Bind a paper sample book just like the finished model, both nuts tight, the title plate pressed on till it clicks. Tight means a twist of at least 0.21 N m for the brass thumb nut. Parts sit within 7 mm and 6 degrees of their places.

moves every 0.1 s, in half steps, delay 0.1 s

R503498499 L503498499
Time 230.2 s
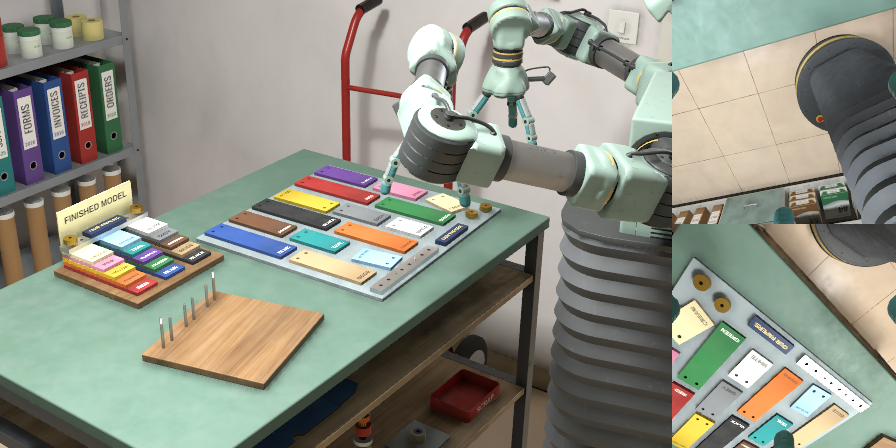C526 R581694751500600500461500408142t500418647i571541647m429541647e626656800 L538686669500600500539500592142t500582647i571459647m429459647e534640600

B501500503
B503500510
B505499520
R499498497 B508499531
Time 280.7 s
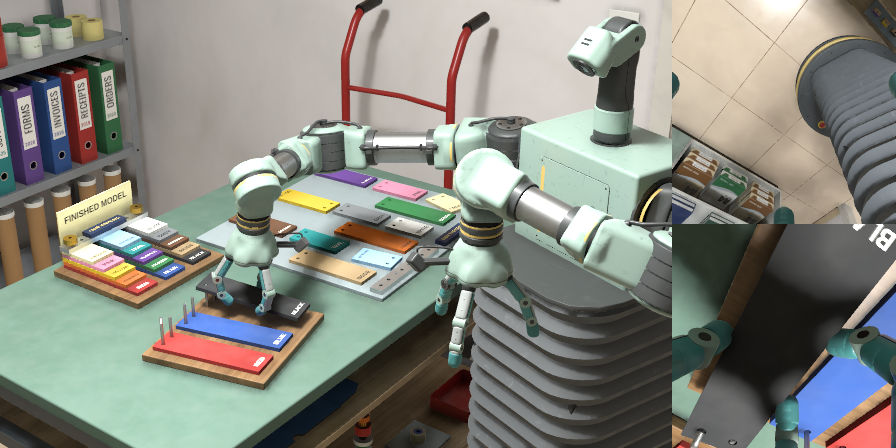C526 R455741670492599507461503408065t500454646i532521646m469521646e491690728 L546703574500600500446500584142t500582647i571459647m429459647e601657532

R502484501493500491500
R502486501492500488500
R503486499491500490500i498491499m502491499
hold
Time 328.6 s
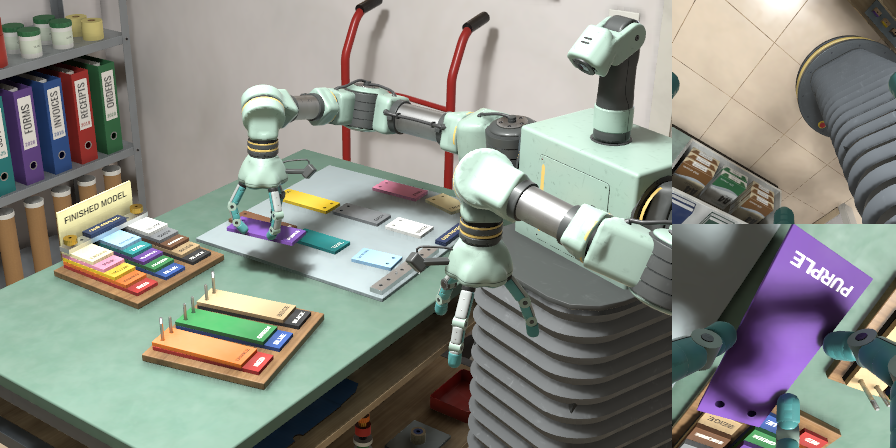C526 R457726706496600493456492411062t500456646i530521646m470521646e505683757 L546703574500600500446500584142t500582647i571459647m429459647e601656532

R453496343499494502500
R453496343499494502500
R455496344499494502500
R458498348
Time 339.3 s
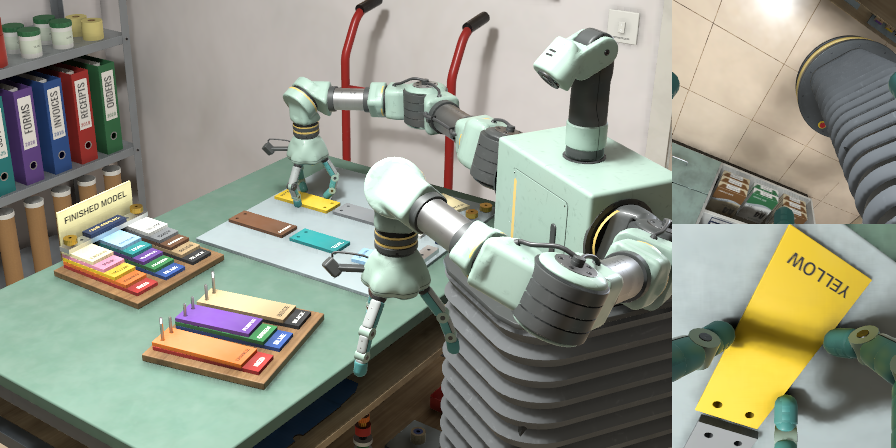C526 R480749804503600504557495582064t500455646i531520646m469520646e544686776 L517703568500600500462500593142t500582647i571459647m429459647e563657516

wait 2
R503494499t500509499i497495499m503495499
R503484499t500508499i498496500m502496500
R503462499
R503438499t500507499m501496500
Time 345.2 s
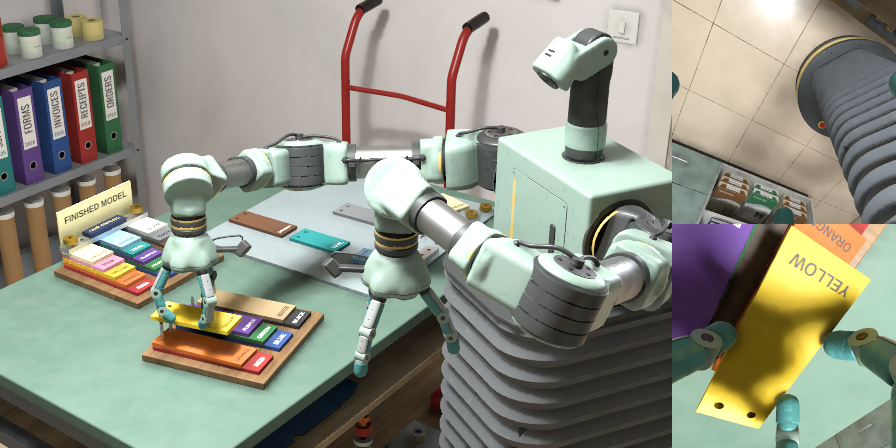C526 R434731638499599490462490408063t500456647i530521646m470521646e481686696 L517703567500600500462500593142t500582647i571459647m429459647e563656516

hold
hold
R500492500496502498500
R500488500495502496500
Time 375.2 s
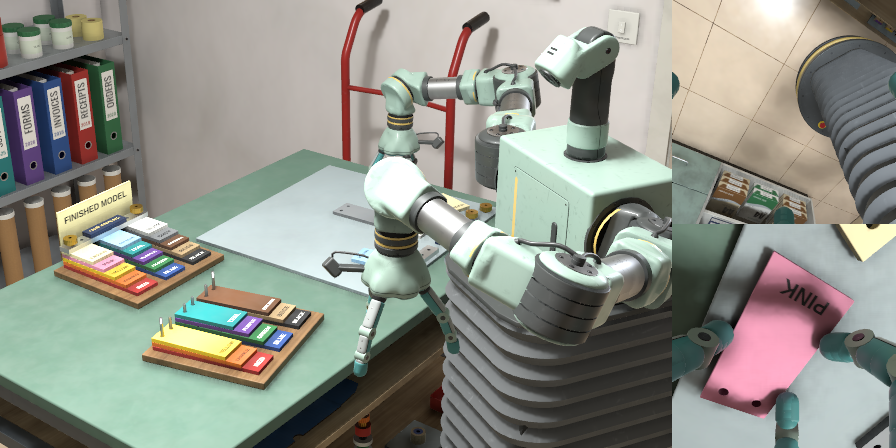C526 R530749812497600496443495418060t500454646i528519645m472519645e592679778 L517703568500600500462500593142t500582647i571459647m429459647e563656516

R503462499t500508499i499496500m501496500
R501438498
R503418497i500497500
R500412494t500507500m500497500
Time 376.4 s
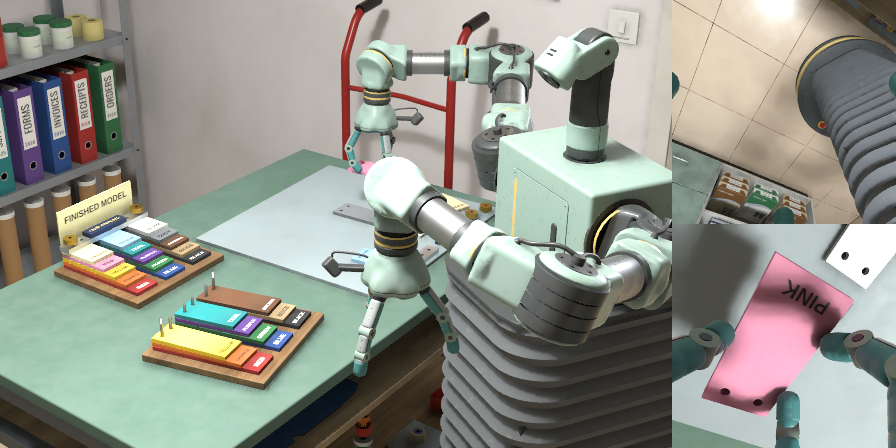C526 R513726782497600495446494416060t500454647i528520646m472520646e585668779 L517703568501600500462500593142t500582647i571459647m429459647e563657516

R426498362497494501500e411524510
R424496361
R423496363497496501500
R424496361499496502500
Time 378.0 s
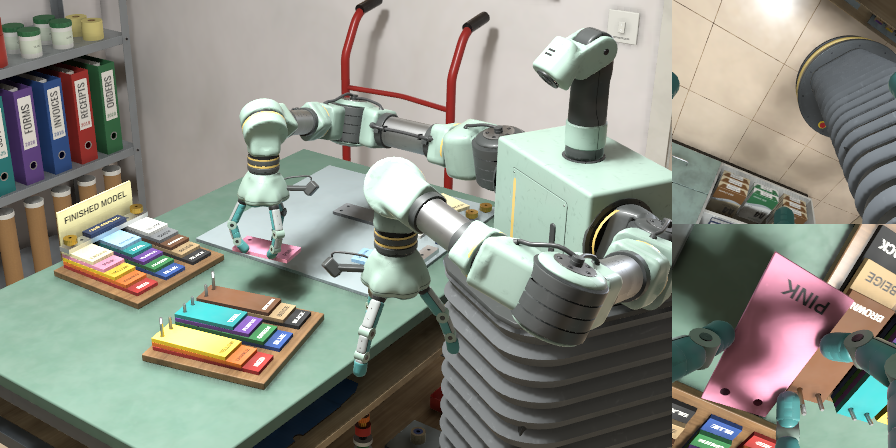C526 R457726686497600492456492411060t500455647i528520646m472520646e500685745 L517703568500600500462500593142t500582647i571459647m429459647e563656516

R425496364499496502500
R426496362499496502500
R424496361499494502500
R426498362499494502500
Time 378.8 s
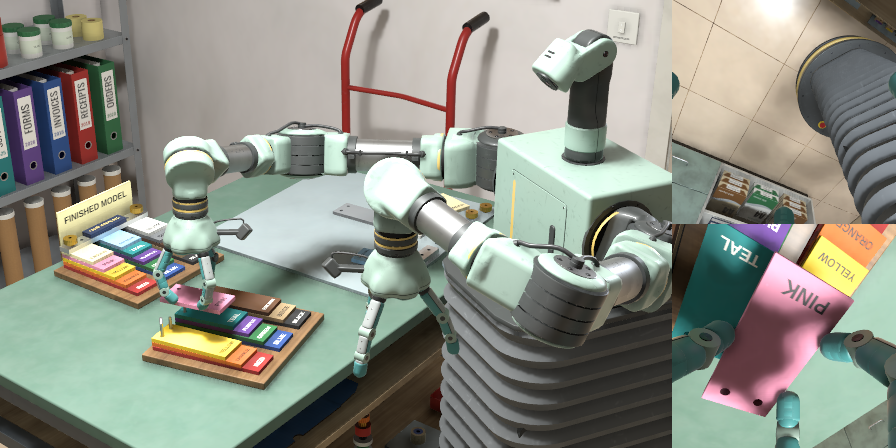C526 R431726640497600492460491409060t500455647i528520646m472520646e480682696 L517703567501600500462500593142t500582647i571459647m429459647e563656516

R492524483
hold
R501500503
hold
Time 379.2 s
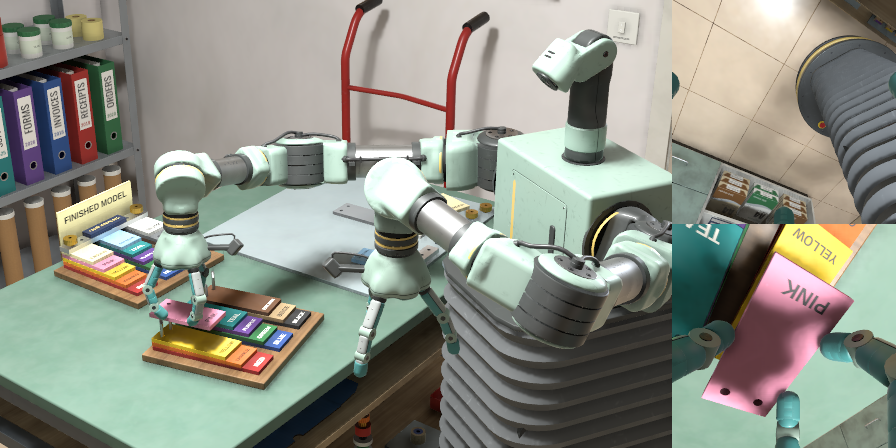C526 R430730638496600491460491409060t500455647i528520646m472520646e480684694 L517703568500600500462500593142t500582647i571459647m429459647e563656516

hold
R502500501498498499500
R503502503
hold
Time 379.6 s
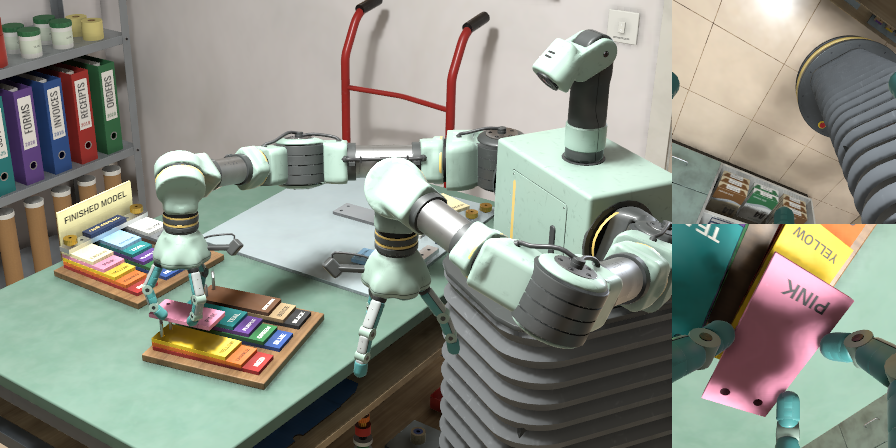C526 R430730638497600491461490408060t500455647i528520646m472520646e480684694 L517703567500600500462500593142t500582647i571459647m429459647e563656516

R503502503
R504504502
R504506502
hold
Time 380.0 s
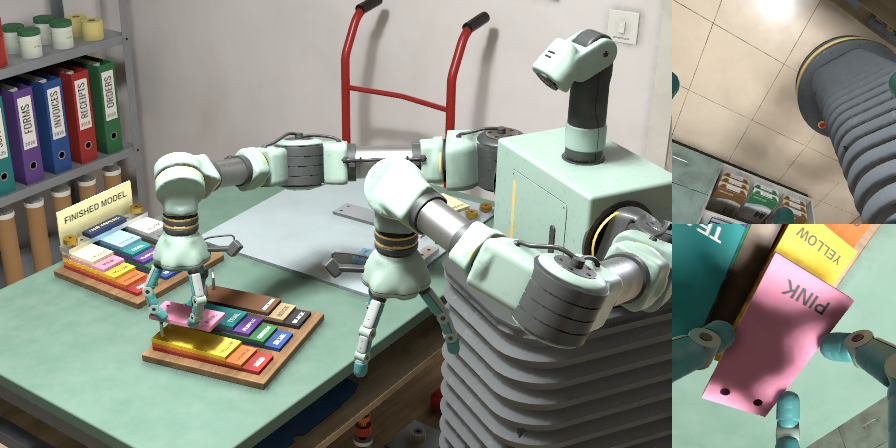C526 R430731639497599490461490408060t500455647i528520646m472520646e480685694 L517703567500600500462500593142t500582647i571459647m429459647e563656516

hold
hold
R503502499
R503506499
R503510499
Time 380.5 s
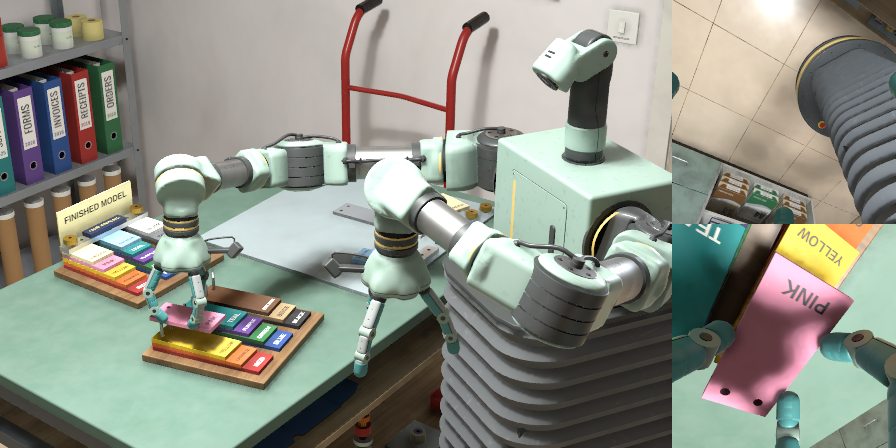C526 R430732638497599490461490408060t500455647i528520646m472520646e480685694 L517703568500600500462500593142t500582647i571459647m429459647e563656516

R504508502
R504508502500498500500
R504506502
R502504501
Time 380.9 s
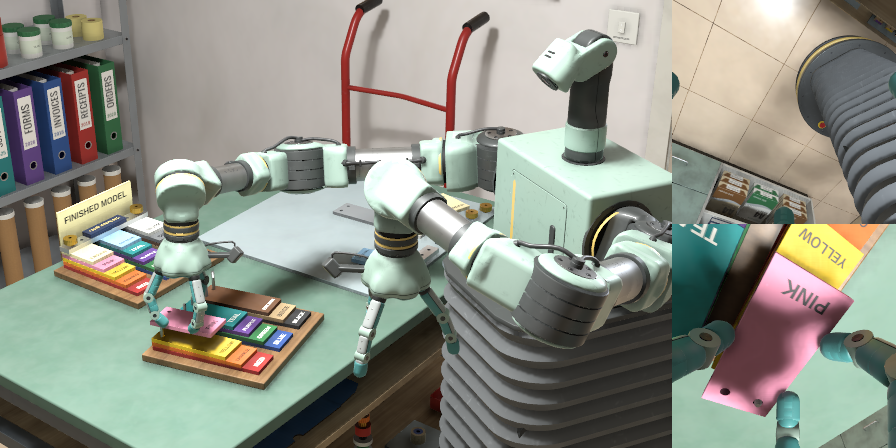C526 R430734639497599490462490408060t500455647i528520646m472520646e480687694 L517703567500600500462500593142t500582647i571459647m429459647e563656516

hold
hold
hold
R504514500
R504528502
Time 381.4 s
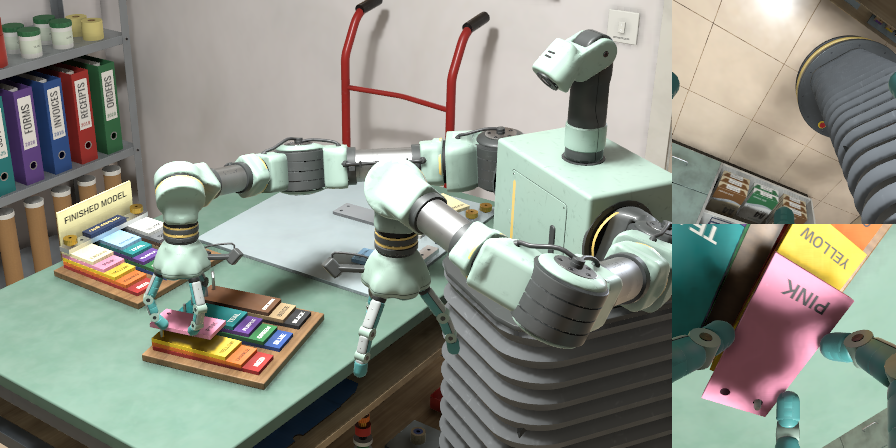C526 R430735638497599490462490408060t500455647i528520646m472520646e480687694 L517703567500600500462500593142t500582647i571459647m429459647e563656516

R504532502
R502520501i501497499m499497499
R502508501t500504499i504498500m496498500
R504504502t500501500i509501501m491501501
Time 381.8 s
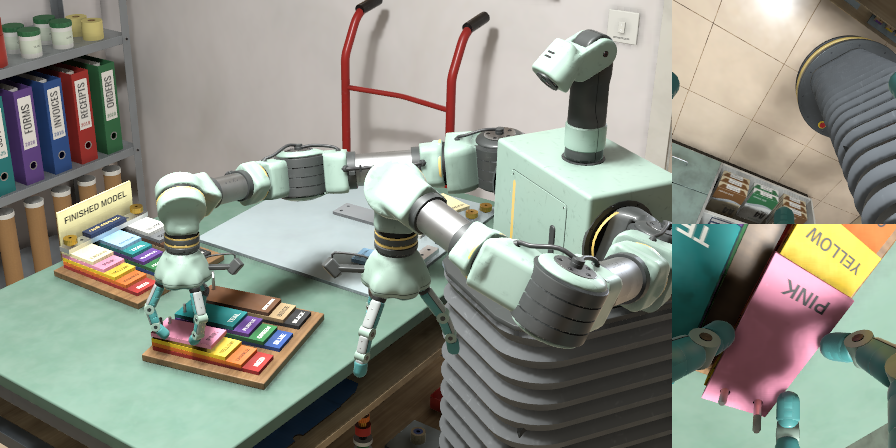C526 R430740638497599490462490408061t500454647i529520646m471520646e481690694 L517703568501600500462500593142t500582647i571459647m429459647e563656516

R504500502t500498500i512503501m488503501
Ri511504500m489504500
Rt500498500
Ri503501500m497501500
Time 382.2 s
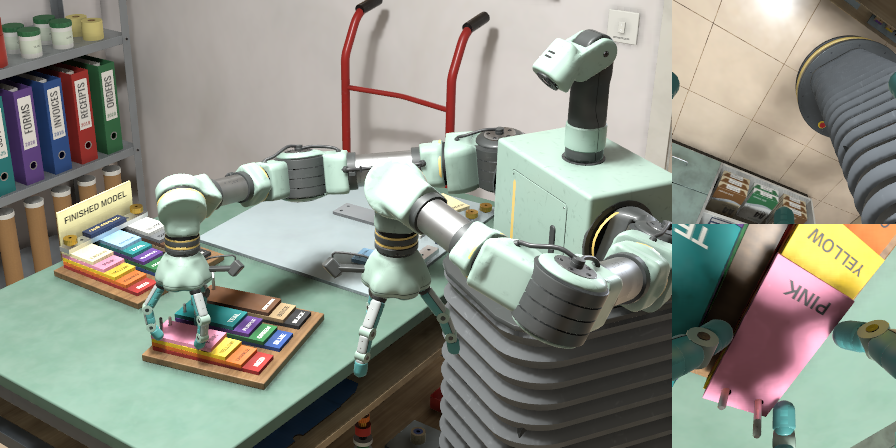C526 R430740639497599490462490408079t500453647i541524646m459524646e481691695 L517703568500600500462500593142t500582647i571459647m429459647e563656516

hold
R504492502
R504468502i499500500
R505442504
R515420521500502500500
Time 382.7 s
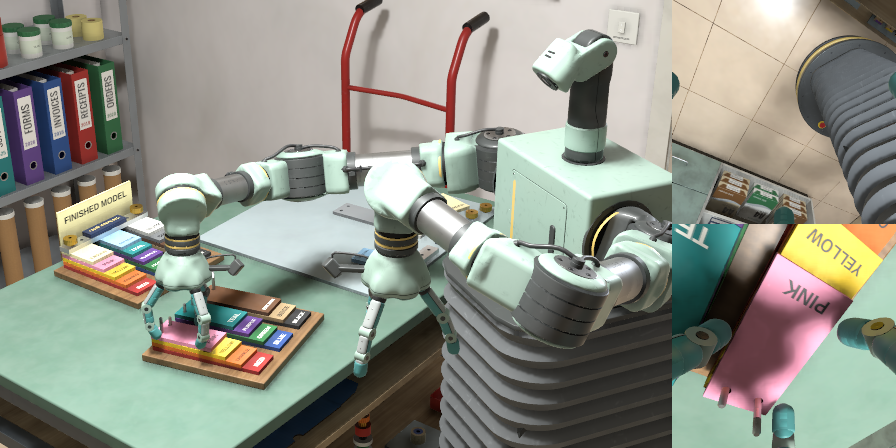C526 R430738639497600490462490408080t500452647i542524646m458524646e481688695 L517703567501600500462500593142t500582647i571459647m429459647e563656516

R529420549m500501500
R551442589500504500500
R568470622501506498500
R579492642501506498500
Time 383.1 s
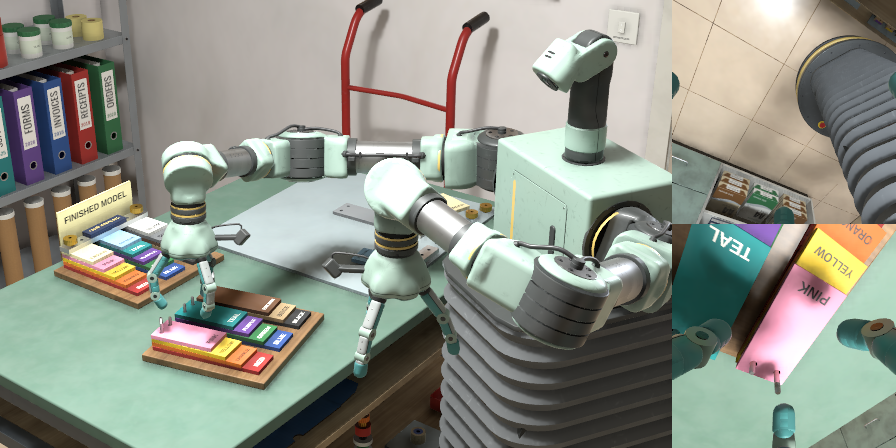C526 R435726648496599491461490409080t500452647i541524646m458524646e483683710 L517703567500600500462500593142t500582647i571459647m429459647e563656516

R581498647501506498500t500499500i501500500m499500500
R583500648501506498500
R584498646503508499500
R584498646
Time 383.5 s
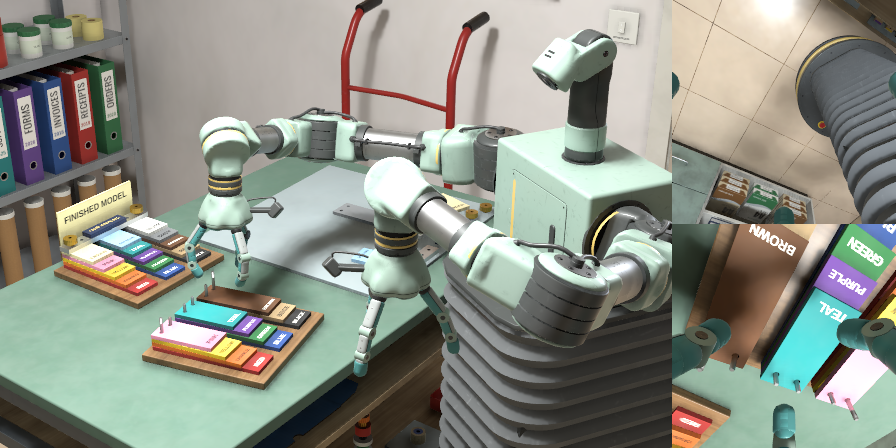C526 R449726674496600491457490410081t500451647i542524646m458524646e494685737 L517703568500600500462500593142t500582647i571459647m429459647e563656516

R582498645503506497500t500499500i501501500
R582498645502506496500
R582498645502508496500
R582496645501506498500
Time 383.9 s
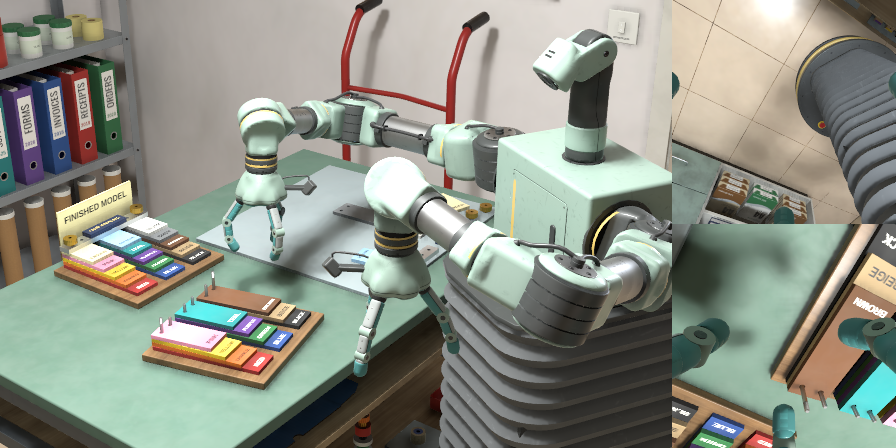C526 R463726699497600492453492412082t500451647i543525646m458524646e512684759 L517703568500600500462500593142t500582647i571459647m429459647e563657516

R582498645503506499500t500499500m499501500
R583496643503506499500
R583496643503506499500i501501500m499501500
R583496643503506499500
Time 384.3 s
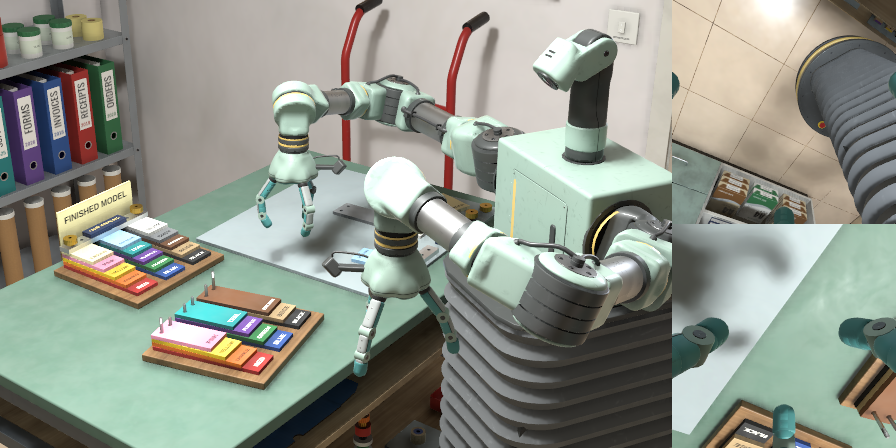C526 R477726725497600493450493414083t500450647i543525646m457525646e537679774 L517703568500600500462500593142t500582647i571459647m429459647e563657516

R583498643503506499500
R583498643503506499500
R582498645503506499500t500499500i501500500m499501500
R580496645503508499500
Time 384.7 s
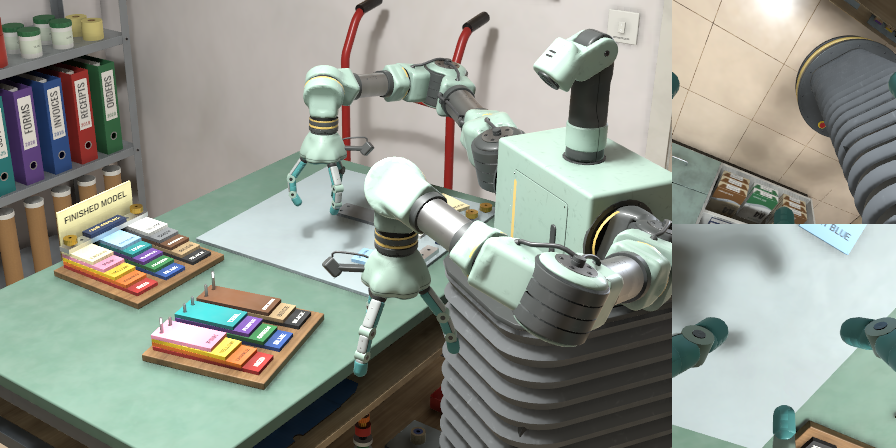C526 R492726750497600494447494416084t500450647i543525646m457525646e562673780 L517703568500600500462500593142t500582647i571459647m429459647e563657516

R580500640e603478502
R570518621502506501500m499500500e581494499
R555542595502504501500e556512500
R532562557
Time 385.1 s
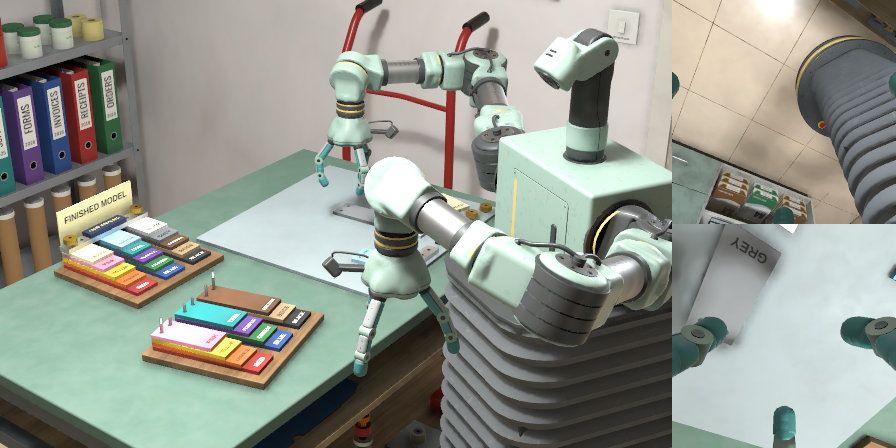C526 R505728774497600495444494418086t500449647i544525646m456526646e578671780 L517703568500600500462500593142t500582647i571459647m429459647e563657516

R515568526
R505548504
hold
hold
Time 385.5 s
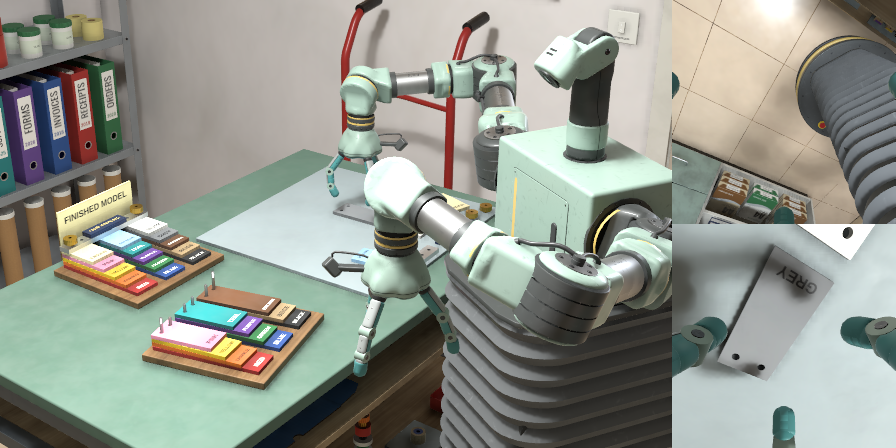C526 R507739779497600495443494418086t500449647i544525646m456525646e580674780 L517703568501600500462500593142t500582647i571459647m429459647e563656516

R503496499
hold
R503502499
R501520498
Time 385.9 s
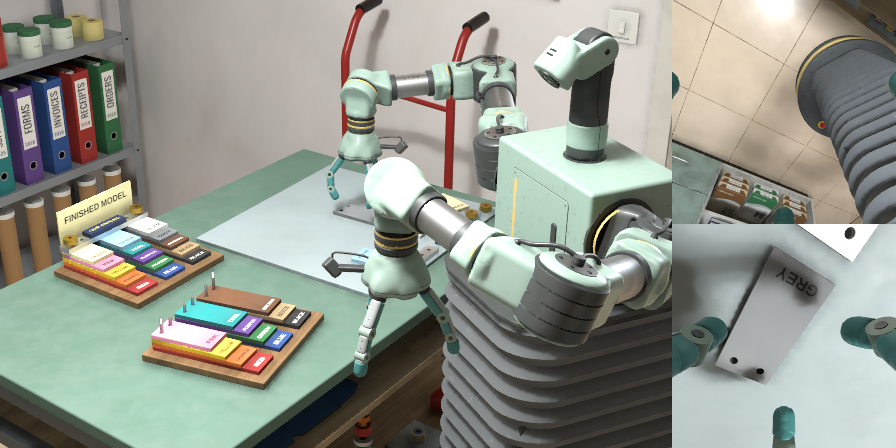C526 R507739779497600496443495418086t500449647i544525646m456525646e580674780 L517703568500600500462500593142t500582647i571459647m429459647e563656516

R501538498
R501550498
R503546499
R503532499
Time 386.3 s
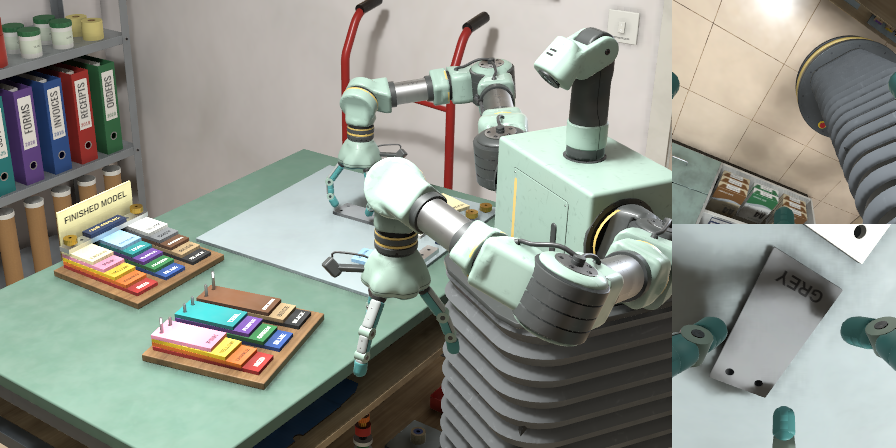C526 R507746779497600496443495418086t500449647i544525646m456525646e579677780 L517703568501600500462500593142t500582647i571459647m429459647e563656516

R503516499500500500500
R503504499
hold
hold
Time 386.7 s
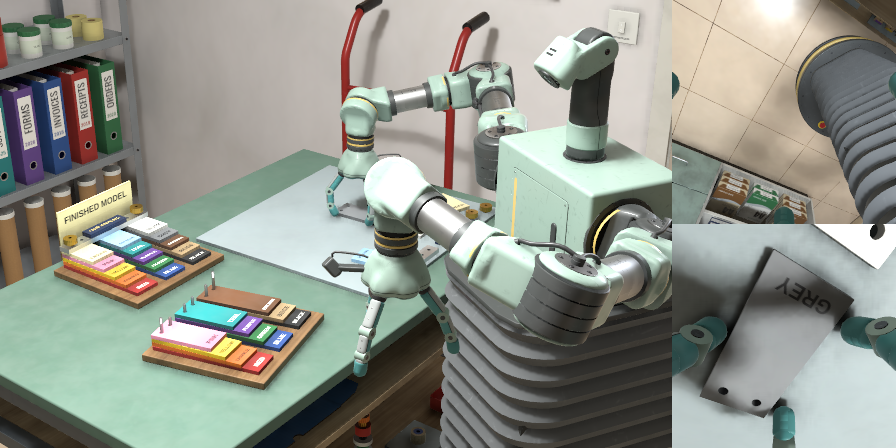C526 R507749779497600496443495418086t500449646i544525646m456525646e578677780 L517703568500600500462500593142t500582647i571459647m429459647e563656516

Rt500509500i492496500m507496500
Rt500512500i489494500m511494500
Rt500512500i490494500m510494500
Rt500501500i500499500m501499500
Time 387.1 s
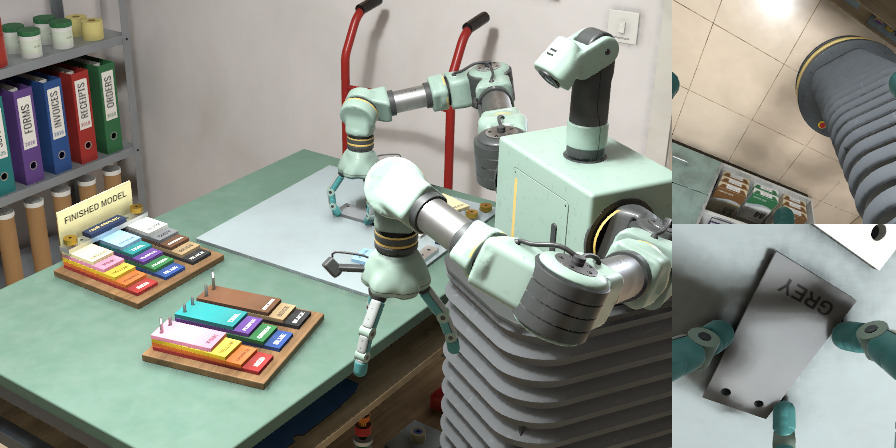C526 R507749779497600496443495418071t500455647i536522647m463522647e578677780 L517703568500600500462500593142t500582647i571459647m429459647e563656516

Rt500504499i497497499m503497499
Rt500507498i493495498m507495498
Rt500508498i492494498
Rt500510499i492494499m508494499
Rt500511499
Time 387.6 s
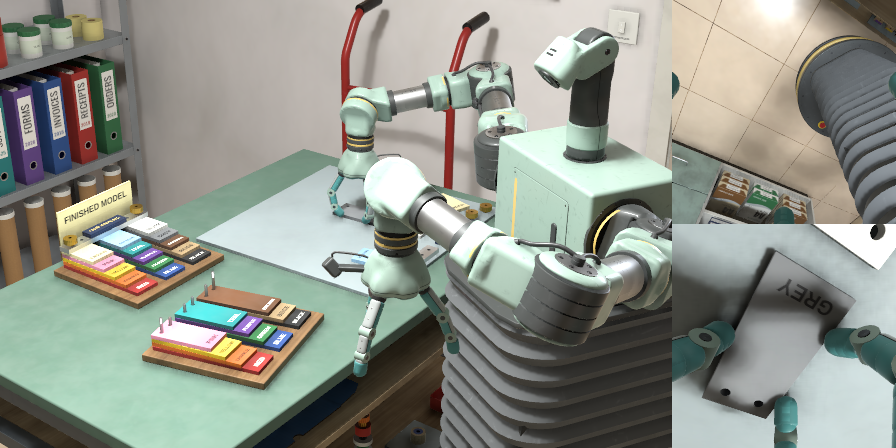C526 R507749779497600496443495418065t500455646i531520645m468521645e578677780 L517703568500600500462500593142t500582647i571459647m429459647e563656516

R503500499
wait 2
R503496499t500509499i497495499m503495499
R503486499t500508499i498496499m502496499
R503462499m501496500
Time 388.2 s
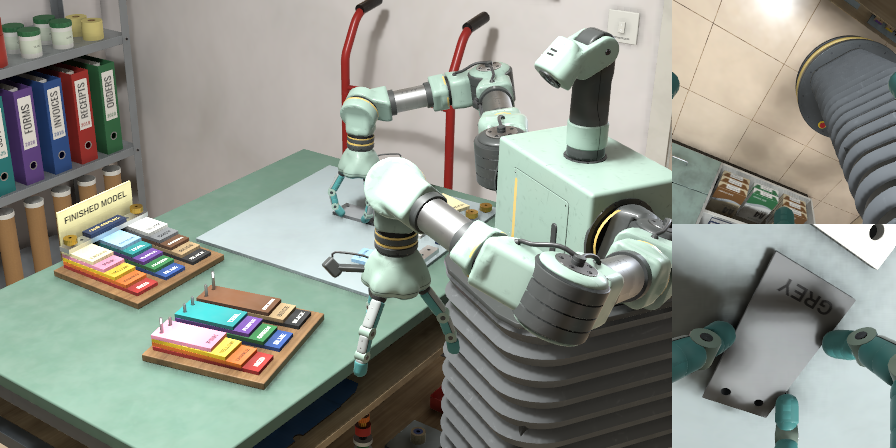C526 R507748779497600495443494418063t500455647i530521646m469521646e579677780 L517703568501600500462500593142t500582647i571459647m429459647e563656516

R503436499t500507499i499496500m500496500e503484499
R503416499i500496500
R500410494m500497500
R489412474
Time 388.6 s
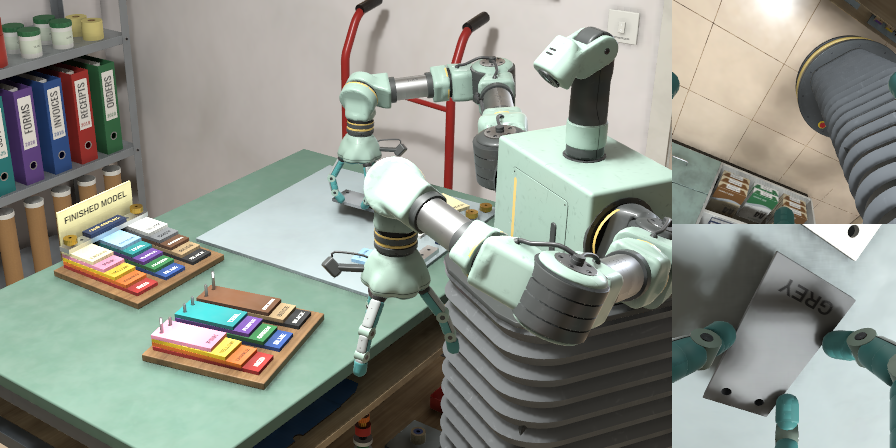C526 R507736779497600496443495418063t500455647i530521646m469521646e580673780 L517703568500600500462500593142t500582647i571459647m429459647e563656516

R472420447500498500500t500506499i500497499
R449446411500494500500
R432472382498492499500e410512501
R422492365497492501500i500497500
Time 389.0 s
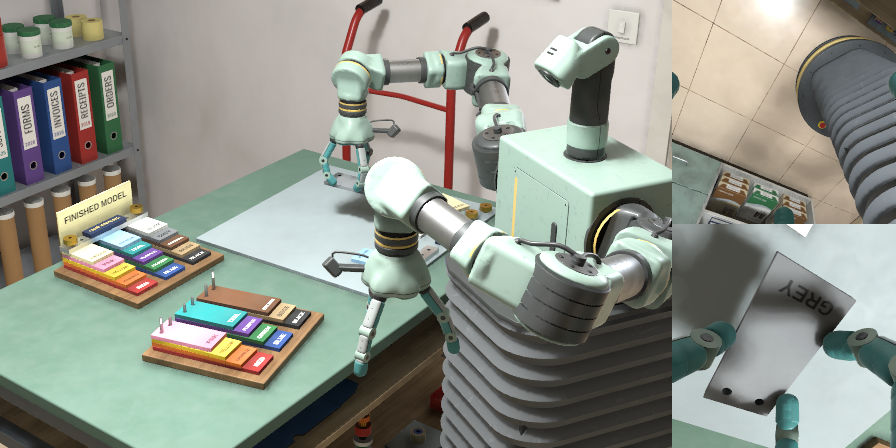C526 R500726766497600496445495417063t500455646i530521645m469521646e571670780 L517703568500600500462500593142t500582647i571459647m429459647e563656516

R420498360497492501500
R420498360499492502500
R423498359497492501500
R421496358497492501500
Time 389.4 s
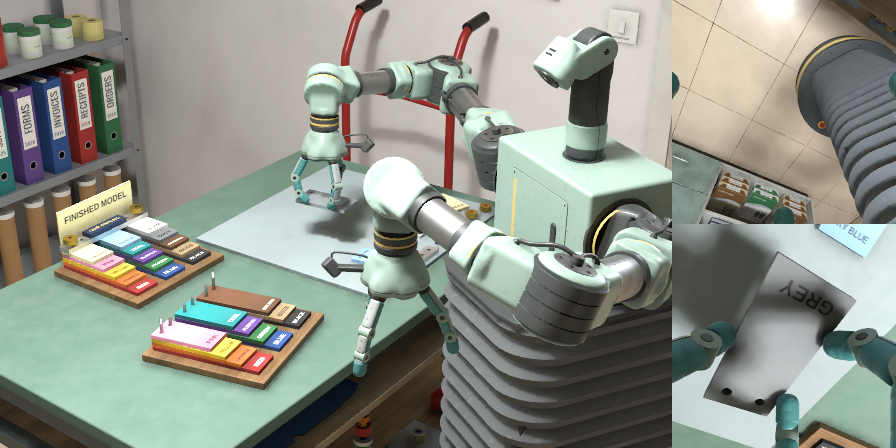C526 R485726742497600495449494414063t500456646i530521646m469521646e549675777 L517703568501600500462500593142t500582647i571459647m429459647e563656516

R421496358497492501500
R420496360497492501500
R420496360497492503500
R420496360498492504500
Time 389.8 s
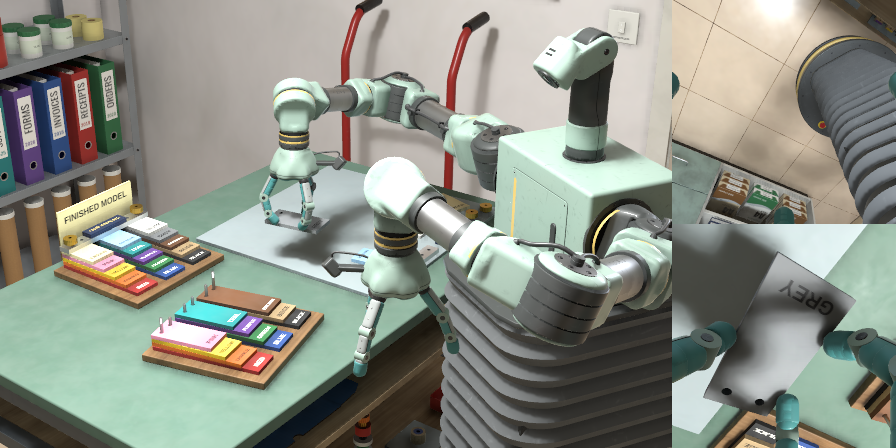C526 R470726718497600493453492412063t500456646i530521646m469521646e524682767 L517703568501600500462500593142t500582647i571459647m429459647e563656516

R421496358499492502500e370526397
R420496360499492502500e378514388
R422496361497494501500
R424496366498494504500
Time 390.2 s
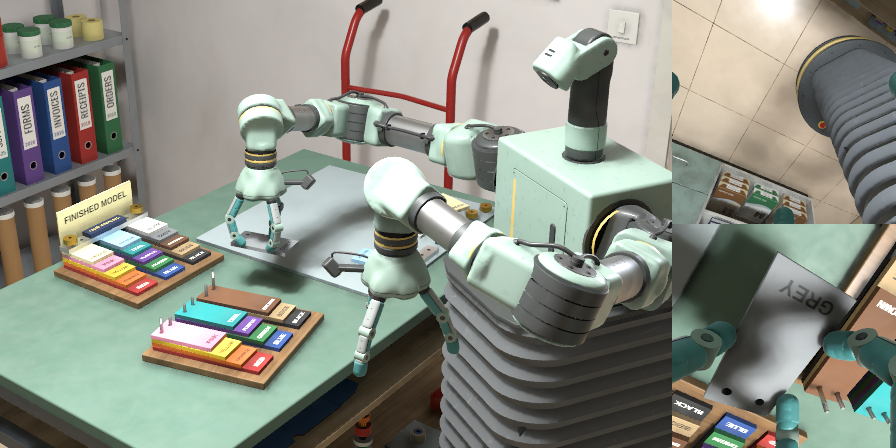C526 R456726693497600492458492410063t500456646i530521646m469521646e502685749 L517703568501600500462500593142t500582647i571459647m429459647e563657516

R431498375498494504500
R450512407499494502500
R471524444
R491524479
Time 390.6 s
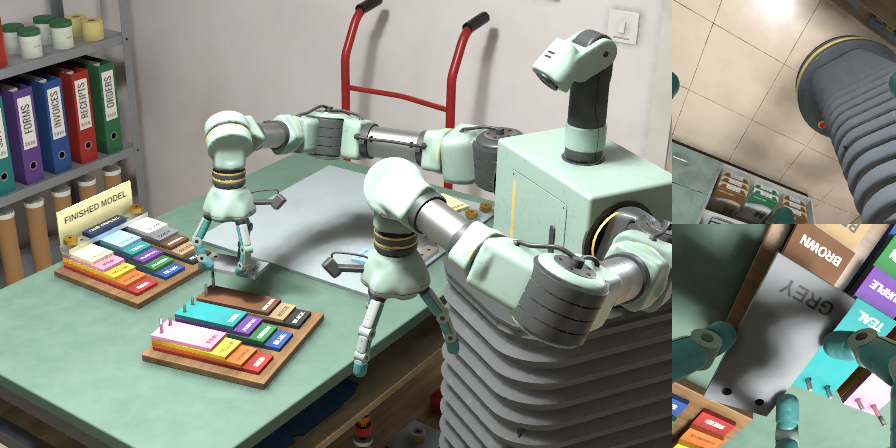C526 R445728675497600492461491409063t500456646i530521646m469521646e491687733 L517703567501600500462500593142t500582647i571459647m429459647e563656516

hold
hold
R504496502499500502500
hold
